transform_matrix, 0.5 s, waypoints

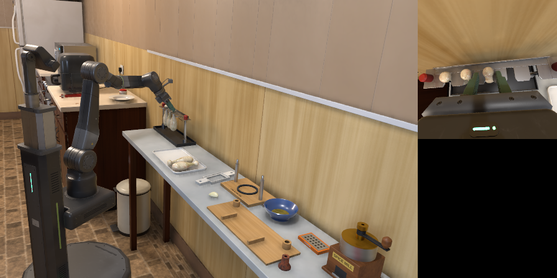R 650 -134 181, 53 -29 -80, -54 -84 -5, 38. Base. Camera -1105 -1330 691, 84 45 -31, 48 -87 6
matrix: 0.657 -0.538 0.528 0.650 -0.454 -0.841 -0.292 -0.134 0.602 -0.048 -0.797 0.181; gripper: 0.038
base: 0.000 0.000 0.000

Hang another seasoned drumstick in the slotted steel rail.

matrix: 0.660 -0.535 0.527 0.556 -0.450 -0.844 -0.293 -0.162 0.601 -0.044 -0.798 0.182
